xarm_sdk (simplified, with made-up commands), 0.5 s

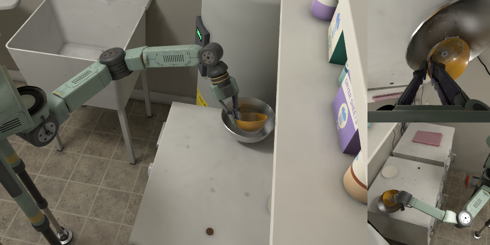R 835 -267 95, 7 -59 -80, 95 -21 24, 7. Camera 221 -845 1033, 36 54 -76, 84 -55 1
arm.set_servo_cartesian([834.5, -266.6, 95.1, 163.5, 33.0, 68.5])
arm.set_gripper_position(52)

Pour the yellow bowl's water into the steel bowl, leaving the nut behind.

arm.set_servo_cartesian([836.2, -262.3, 101.9, 164.0, 39.6, 68.8])
arm.set_gripper_position(0)
